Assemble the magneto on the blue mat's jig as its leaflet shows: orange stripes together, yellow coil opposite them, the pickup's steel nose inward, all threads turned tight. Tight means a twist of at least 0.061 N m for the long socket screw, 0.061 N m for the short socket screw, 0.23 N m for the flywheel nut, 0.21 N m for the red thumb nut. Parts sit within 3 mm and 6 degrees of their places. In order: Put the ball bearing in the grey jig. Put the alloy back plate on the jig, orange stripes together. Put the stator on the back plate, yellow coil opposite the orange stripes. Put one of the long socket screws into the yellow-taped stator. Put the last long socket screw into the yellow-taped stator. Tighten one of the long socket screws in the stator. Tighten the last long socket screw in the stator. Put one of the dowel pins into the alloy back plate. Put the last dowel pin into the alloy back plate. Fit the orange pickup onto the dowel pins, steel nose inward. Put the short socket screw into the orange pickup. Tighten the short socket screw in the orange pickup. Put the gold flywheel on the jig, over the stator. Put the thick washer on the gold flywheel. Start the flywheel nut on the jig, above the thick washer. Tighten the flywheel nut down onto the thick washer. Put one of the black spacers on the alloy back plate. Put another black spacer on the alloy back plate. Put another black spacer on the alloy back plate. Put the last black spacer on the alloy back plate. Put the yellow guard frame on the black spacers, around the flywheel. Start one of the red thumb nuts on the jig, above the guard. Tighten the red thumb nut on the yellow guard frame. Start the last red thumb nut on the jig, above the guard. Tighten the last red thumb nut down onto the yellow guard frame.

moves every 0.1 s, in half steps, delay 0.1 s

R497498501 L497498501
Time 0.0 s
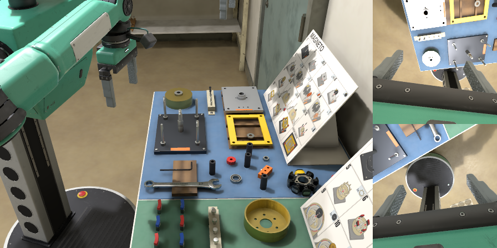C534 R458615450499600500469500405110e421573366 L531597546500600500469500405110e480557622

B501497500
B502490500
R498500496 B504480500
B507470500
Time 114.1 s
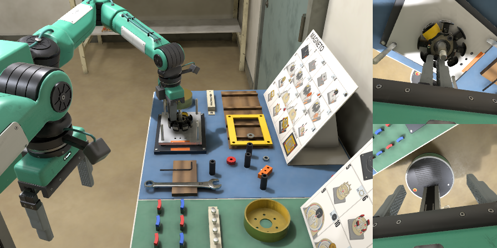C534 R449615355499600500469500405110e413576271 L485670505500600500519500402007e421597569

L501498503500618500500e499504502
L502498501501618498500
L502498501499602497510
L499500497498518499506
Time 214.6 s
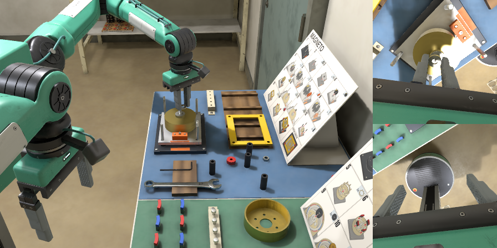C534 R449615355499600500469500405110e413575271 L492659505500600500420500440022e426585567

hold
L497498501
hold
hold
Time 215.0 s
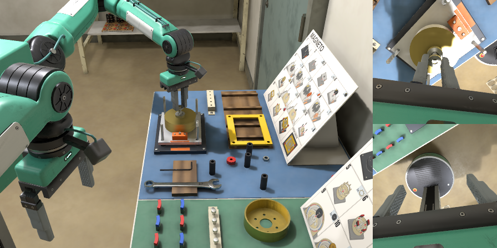C534 R449615355499600500469500405110e413575271 L491660505500600500420500440022e425584567

hold
L497508498
L496518499
L497522501
L498520499
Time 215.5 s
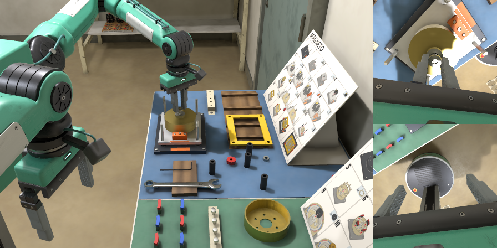C534 R449615355499600500469500405110e413575271 L491662505500600500420500440022e426585567

L497512498
hold
hold
L497496501500500500514
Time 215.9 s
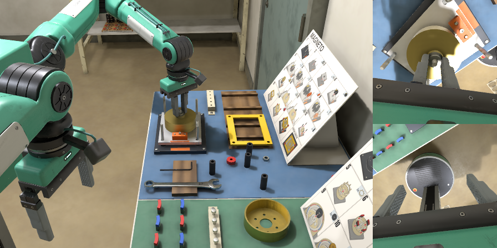C534 R449615355499600500469500405110e413575271 L491665505500600500420500440022e426586567

hold
hold
hold
L498496499
L498484499
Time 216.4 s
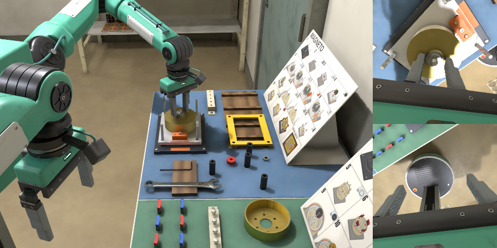C534 R449615355499600500469500405110e413575271 L491665505500600500420500440036e426585567

L502470497
L519462486500494500500
L544462474500486500497
L574472461500478500500
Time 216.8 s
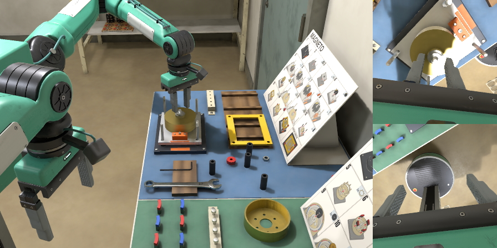C534 R449615355499600500469500405110e413575271 L495658503500600500422500437036e430592566

L599482449501472498500
L612490440501468498500e625662425
L614494437500466500500e624624405
L615496433500466500500e616566402
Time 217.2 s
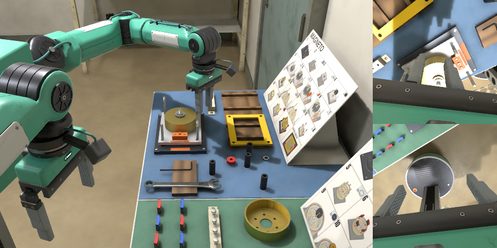C534 R450615356499600500469500405110e414575271 L517655493500600499438499422033e455623553

L617502434501468498497e603526408
L617512437502468497497e595518402
L613526439501468498500e582524399
L596544446501472498500e563524410
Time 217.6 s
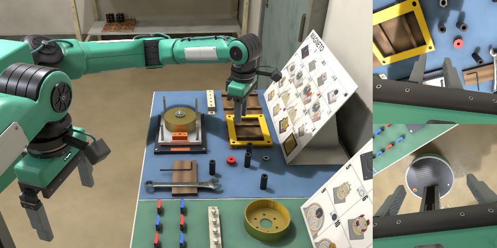C534 R449615355499600500469500405110e413575271 L540656481499600499456499410030e471627537

L573558460502478497500
L543554476502488497500
L516540491
L503520499499498497500
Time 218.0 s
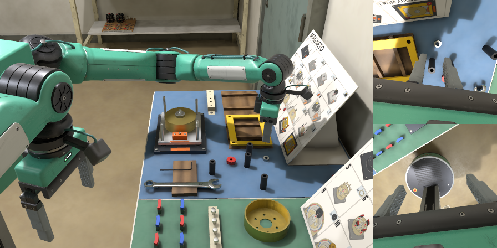C534 R449615355499600500469500405110e413575271 L557669472499600500471500404030e481633522

L500506500
hold
hold
L496512495501494498500
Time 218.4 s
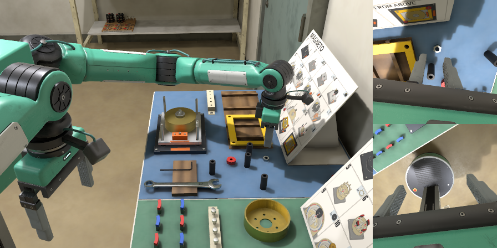C534 R449615355499600500469500405110e413575271 L558670472500600500472500404030e481633522

L494530494500486500500
L496552492500486500500
L497564493500488500500
L495556497
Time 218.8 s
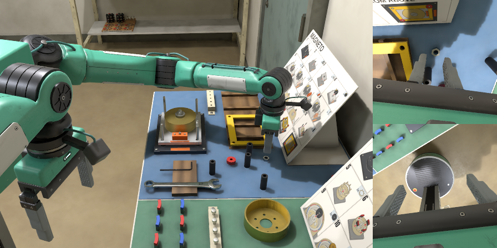C534 R449615355499600500469500405110e413575271 L557677471500600500479500402030e480636521

L497534498
L498514499
hold
hold
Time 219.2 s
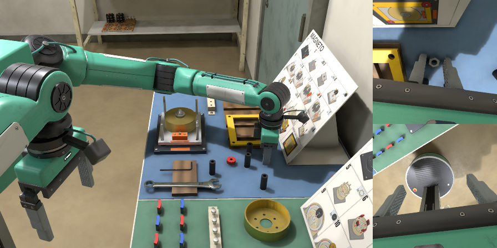C534 R449615355499600500469500405110e413575271 L557686470500600500482500402030e479640520

L497500501500500500470
hold
hold
hold
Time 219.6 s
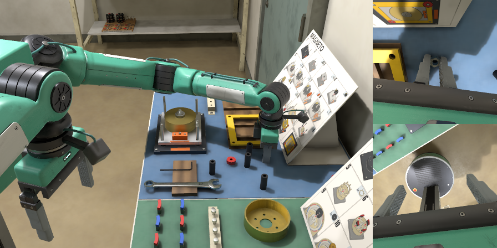C534 R449615355499600500469500405110e413575271 L557686471500600500482500402016e479640520

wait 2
L498486499
L496470499
L491442503501494498500
L483418508501486498500
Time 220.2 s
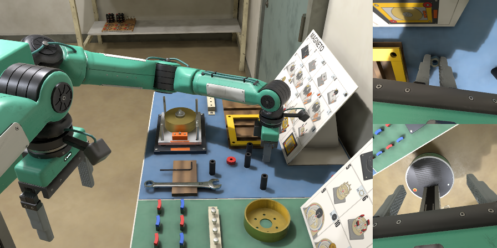C534 R449615355499600500469500405110e413575271 L557684470500600500482500402016e479639521

L462406520500468500500e489470534
L439410534499448502500e477460557
L417426545499430502500e460458574
L402448552499416502500e443468582
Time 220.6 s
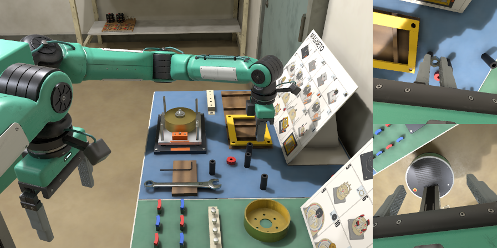C534 R449615355499600500469500405110e413575271 L549665475501600501506500400016e477632529

L394468557499410502500e430474583
L392482557499406502500e420468584
L391492559499404502500e414448582
L389498558498404503500
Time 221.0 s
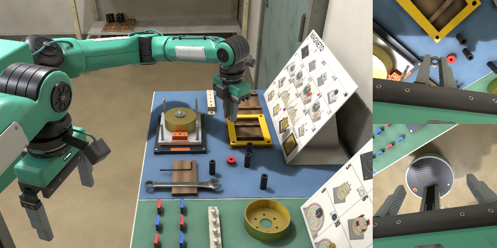C534 R449615355499600500469500405110e413575271 L527657486501600500567500426016e461624548

L389500558498406503500
L393502556499408502500
L407504549499420502500
L426506539499436502500
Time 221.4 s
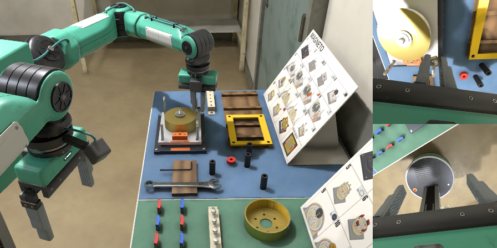C534 R449615356499600500469500405110e413575271 L501658500501600500600499495016e432596566

L450508524499458502500
L471508514499476502500
L486506507502488501500
hold
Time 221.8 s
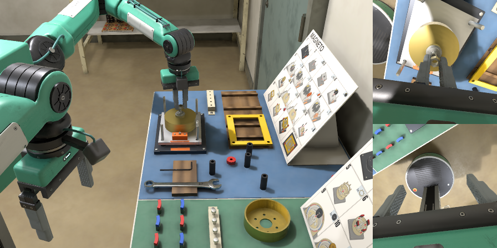C534 R449615355499600500469500405110e413576271 L492659505500600500597500522016e425587567

L498498499500500500500
L498496499
hold
L498498499
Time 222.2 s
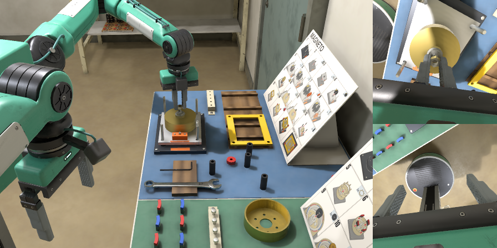C534 R449615355499600500469500405110e413575271 L491660505499600500597501524016e425586567

L498502499
L498506499
L498508499
L498508499
L498508499
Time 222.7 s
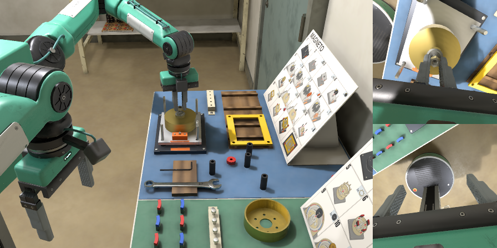C534 R449615355499600500469500405110e413575271 L492662505499600500597501524016e426587567

hold
L498500499
hold
hold
L498498499499548497500
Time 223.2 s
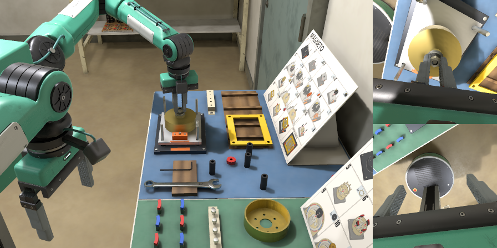C534 R449615355499600500469500405110e413576271 L491663505499600500597501524016e426587567

L498498499499596497500
L498498499500614500500
L498498499500614500500
L498498499501614498500
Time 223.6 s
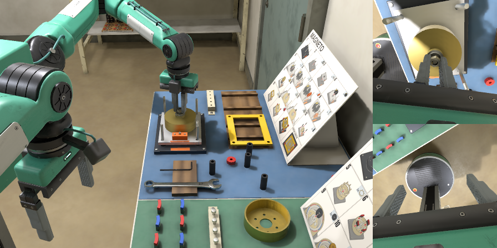C534 R449615355499600500469500405110e413576271 L491663505500600500590500457016e426587567

L498498499501614498500
L498498499500614500500
L498498499500614500500
L498498499498614499500
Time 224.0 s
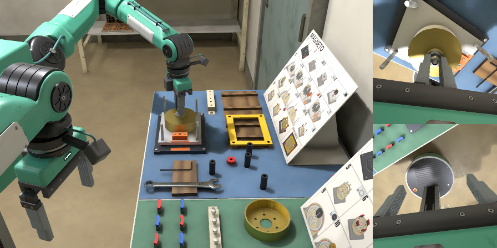C534 R449615355499600500469500405110e413576271 L491663505500600500525500403016e426586567

L498498499498614499500
L498498499501614498500
L498498499501614498500
L498498499498614499500
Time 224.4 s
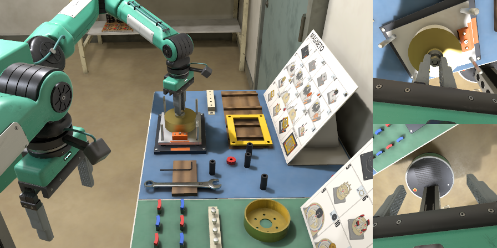C534 R449615355499600500469500405110e413576271 L491663505500600500433500425016e426586567

L498498499498614499500
L498498499501614498500
L498498499501614498500e501510503
L500498500499614497500
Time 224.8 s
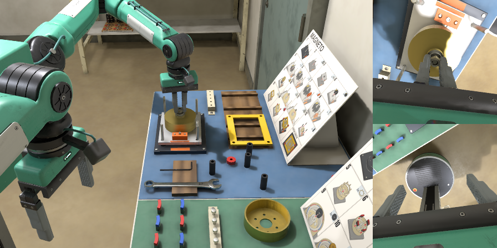C534 R449615355499600500469500405110e413576271 L491663505500600500400500492016e426586567

L500498500499614497500
L500498500499612497500
L500498500501614498500
L500498500501614498500
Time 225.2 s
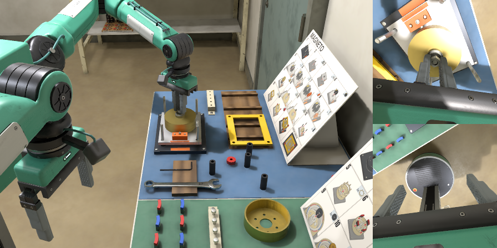C534 R449615355499600500469500405110e413575271 L491663505499600500438500579016e426587567

L500498500499614497500
L500498500499614497500
L500498500500598500510
L500498500500518500508
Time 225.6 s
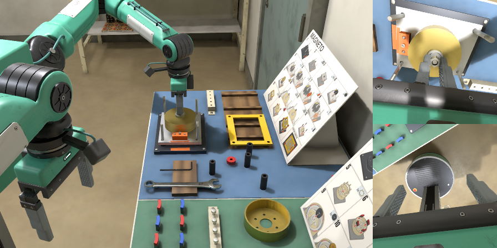C534 R449615355499600500469500405110e413575271 L491663505499600500508500600018e426587567

L498498499498432499500
L497496498499392497500e500508500
L497496498500386500500
L497498498500386500500
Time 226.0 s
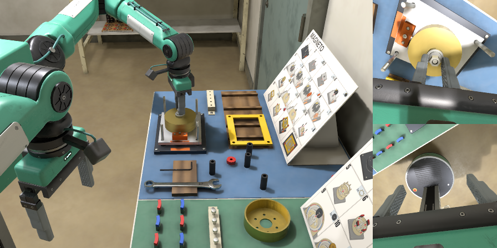C534 R449615355499600500469500405110e413575271 L492663505500600499451501587024e425587567

L497500501502386501500
L497498501500386500500
L497498498500386500500
L497496498500386500500
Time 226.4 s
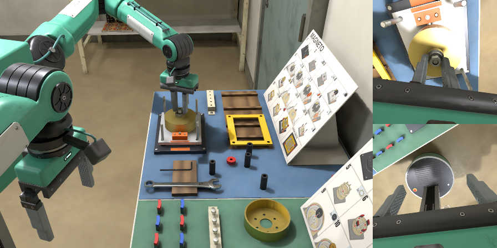C534 R449615355499600500469500405110e413575271 L492663505500600500402500518024e425587567

L498496499500386500500
L498498499499386502500
L498500499499386502500
L496498499500386500500
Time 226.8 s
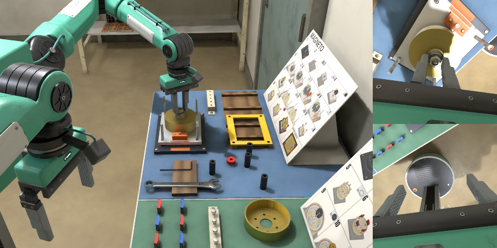C534 R449615355499600500469500405110e413575271 L492663505500600500423500436024e426587567

L496498499500386500500
L498496499500386500500
L498496499500386500500
L498498499500386500500
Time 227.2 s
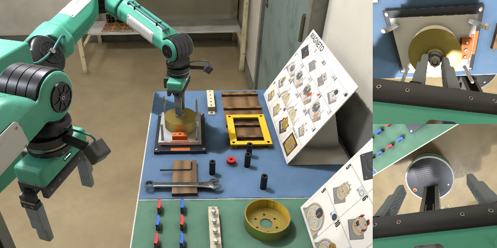C534 R449615355499600500469500405110e413575271 L492663505500600500499500400024e426586567

L498498499500386500500
L498498499499386502500e501510503
L496498499499386502500
L497498498500386500500
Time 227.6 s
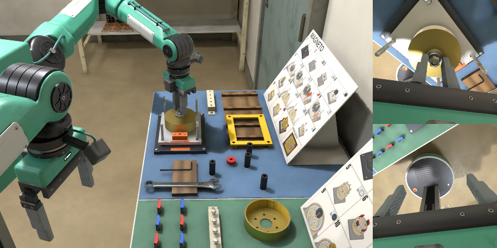C534 R449615355499600500469500405110e413575271 L492663505500600500576500435024e426587567

L498498499500386500500
L498498499500386500500
L497498501500402500476
L498498499500482500500
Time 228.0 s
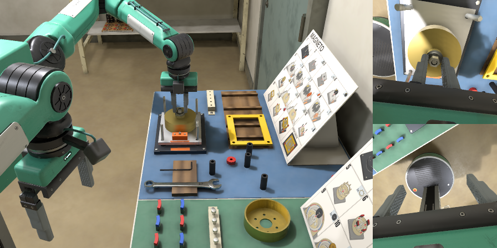C534 R449615355499600500469500405110e413575271 L492663505500600500600500504023e426586567

L498496499501568498500
L498496499501608498500
L498496499501616498500
L498496499498616499500
